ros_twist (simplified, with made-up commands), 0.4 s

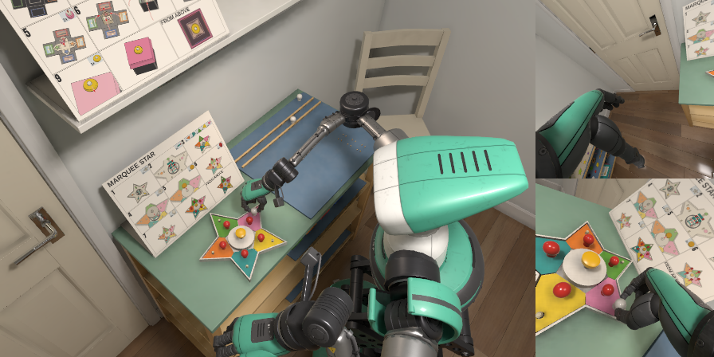R 520 -157 47, -1 -1 -100, 99 17 -1, 9, tips 15 30 124, 16 62 125, 6 45 63, -10 42 56, -22 42 51. L 381 371 427, 0 0 -100, -99 -16 0, 96, tips 15 12 123, 21 -106 124, 4 -106 125, -13 -107 122, -28 -104 102. Base. Camera 317 569 1158, 13 -61 -78, -98 -20 0

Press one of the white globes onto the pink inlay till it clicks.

right_twist: {linear: {x: 0.000, y: 0.001, z: -0.008}, angular: {x: 0.00, y: 0.00, z: 0.00}}
right_gripper: {position: 0.000}
right_thumb: {thumb_x: 0.005, thumb_y: 0.010, thumb_z: -0.003}
right_index: {index_x: -0.001, index_y: -0.006, index_z: -0.002}
right_middle: {middle_x: 0.000, middle_y: 0.000, middle_z: 0.000}
right_ring: {ring_x: 0.001, ring_y: 0.004, ring_z: -0.002}
right_little: {little_x: -0.001, little_y: 0.000, little_z: 0.003}
left_twist: {linear: {x: 0.000, y: 0.000, z: 0.000}, angular: {x: 0.00, y: 0.00, z: 0.00}}
left_gripper: {position: 0.096}
left_thumb: {thumb_x: 0.000, thumb_y: 0.000, thumb_z: 0.000}
left_index: {index_x: 0.000, index_y: 0.000, index_z: 0.000}
left_middle: {middle_x: 0.000, middle_y: 0.000, middle_z: 0.000}
left_ring: {ring_x: 0.000, ring_y: 0.000, ring_z: 0.000}
left_little: {little_x: 0.000, little_y: 0.000, little_z: 0.000}
cmd_vel: {linear: {x: 0.000, y: 0.000}, angular: {z: 0.000}}
